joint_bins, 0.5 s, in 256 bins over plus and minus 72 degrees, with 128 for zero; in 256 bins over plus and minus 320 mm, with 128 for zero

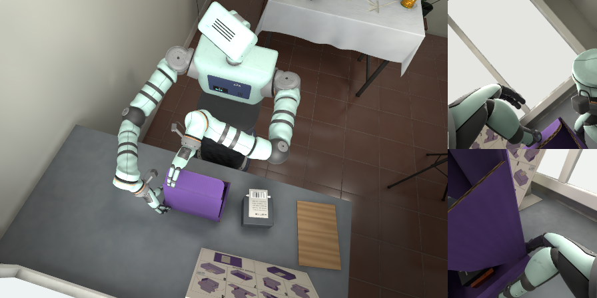R joints 75 38 -34 63 114 -99 47, 629 -116 872, -49 34 -80, 84 44 -33, 79, tips 13 -7 104, 18 84 106, 4 85 105. L joints 101 28 -57 99 61 -115 120, 602 -66 1074, 53 -12 -84, -85 -3 -53, 53, tips 13 -7 105, 18 -73 105, 3 -73 105. Torso joints 159. Base. Camera 836 124 1863, -44 -7 -90, -27 96 6

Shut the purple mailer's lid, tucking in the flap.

128 128 128 127 128 128 127 249 128 128 128 128 128 128 128 128 128 116 123 121 152 140 96 163 175 128 128 128 128 128 128 128 128 128 128 128 128 128
